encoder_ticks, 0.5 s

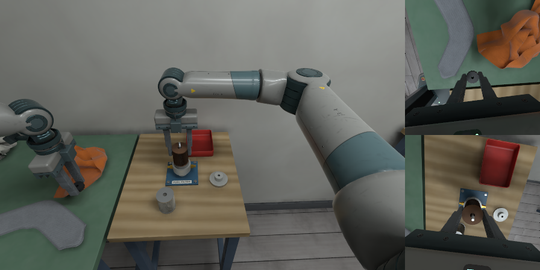R joints 89 32 -90 97 -92 90 -95, 630 -147 125, 0 0 -100, -34 -94 0, 56. L joints 108 32 -123 99 103 -65 133, 625 194 104, 0 0 -100, 96 -28 0, 36. Torso joints 681. Base. Head -22 39. Camera 136 -32 616, 71 -29 -64, -38 -93 0
3058,2410,1029,3149,1006,3070,963,56,3282,2412,646,3172,3218,1305,3566,36,681,0,0,2048,1796,2497

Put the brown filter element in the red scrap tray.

3159,2405,1067,3115,1100,3155,941,51,3282,2412,646,3172,3218,1306,3566,26,682,0,0,2048,1797,2497
